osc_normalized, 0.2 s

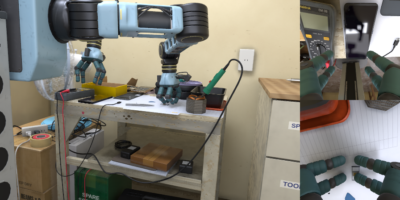R 468 -390 618, -2 -8 -100, -96 27 0, 13, tips 19 -15 109, 19 15 109, -19 15 109, -19 -14 109. L 426 -52 704, -25 4 -97, -13 -99 0, 64, tips 19 40 131, 19 -40 132, -19 -40 132, -19 40 131. Base. Camera -550 -558 841, 95 24 -19, 25 -97 3

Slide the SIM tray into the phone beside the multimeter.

[0.004, -0.003, -0.008, 0.000, 0.000, 0.000, 0.77, 0.000, 0.000, 0.000, 0.000, 0.000, 0.000, 0.000, 0.000, 0.000, 0.000, 0.000, 0.000, 0.000, 0.000, 0.000, 0.000, 0.000, 0.000, -0.16, 0.000, 0.000, 0.000, 0.000, 0.000, 0.000, 0.000, 0.000, 0.000, 0.000, 0.000, 0.000, 0.000, 0.000, 0.000]
